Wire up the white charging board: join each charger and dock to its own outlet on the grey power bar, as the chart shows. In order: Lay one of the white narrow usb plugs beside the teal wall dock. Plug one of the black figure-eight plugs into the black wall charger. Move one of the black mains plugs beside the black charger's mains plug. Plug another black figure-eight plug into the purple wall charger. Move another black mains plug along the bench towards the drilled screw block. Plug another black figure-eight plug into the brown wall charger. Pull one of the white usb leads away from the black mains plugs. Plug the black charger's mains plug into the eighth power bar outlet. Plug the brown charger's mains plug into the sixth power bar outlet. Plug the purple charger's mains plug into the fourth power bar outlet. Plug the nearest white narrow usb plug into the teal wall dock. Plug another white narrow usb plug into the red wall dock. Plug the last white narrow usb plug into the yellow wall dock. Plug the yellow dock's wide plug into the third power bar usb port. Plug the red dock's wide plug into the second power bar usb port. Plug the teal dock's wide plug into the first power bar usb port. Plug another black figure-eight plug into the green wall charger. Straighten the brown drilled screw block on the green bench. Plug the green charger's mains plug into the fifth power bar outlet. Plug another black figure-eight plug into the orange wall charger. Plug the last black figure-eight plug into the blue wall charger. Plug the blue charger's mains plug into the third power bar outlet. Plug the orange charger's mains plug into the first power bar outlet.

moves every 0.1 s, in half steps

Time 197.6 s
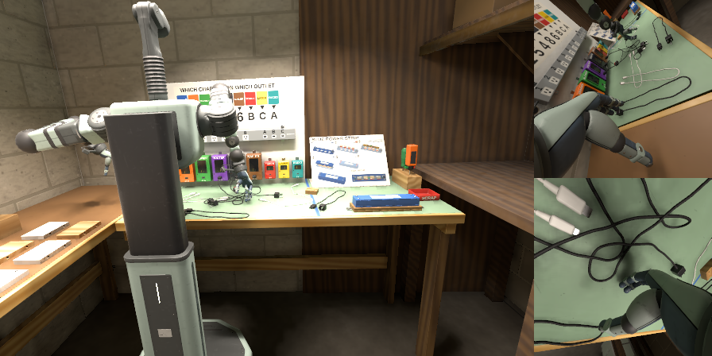C515 R468604553485562423562567541061t513502604i520576605m506577605r492534556e452487564 L317573569500600500407500463081t513510603i518411604m503410605r489410602e282525502

R474508497509532482500e506504502
R474508497509532482500e502504502
R476508495509532482500
R476506495509532484500
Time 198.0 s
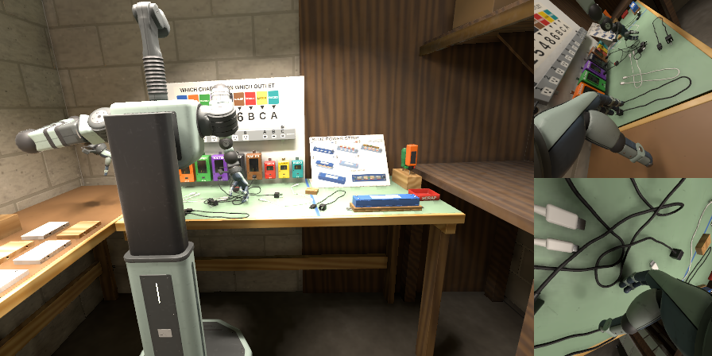C515 R463606553477568430577557530061t513502604i520576605m506577605r492534556e452488565 L317573569500600500407500463081t513510603i518411604m503410605r489410602e282525502

R476504495507532484500
R476504495507532484500
R476504495509534484500
R476504495509534484500
